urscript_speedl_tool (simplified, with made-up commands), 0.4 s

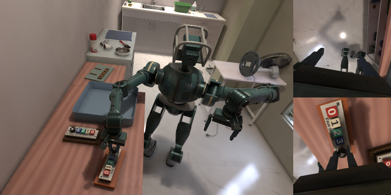R -76 741 497, 0 100 0, -99 0 17, 26. L 410 585 519, 0 100 0, -93 0 38, 110. Base. Camera 1630, 7 62 78, 99 -12 0

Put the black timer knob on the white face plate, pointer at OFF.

right: speedl(in_tool([-0.002, 0.000, 0.010, 0.02, 0.00, -0.02]), a=5)
right: rq_move(218)
left: speedl(in_tool([0.000, 0.000, 0.000, 0.00, 0.00, 0.00]), a=5)
left: rq_move(0)
set_base([0.000, 0.000, 0.000])
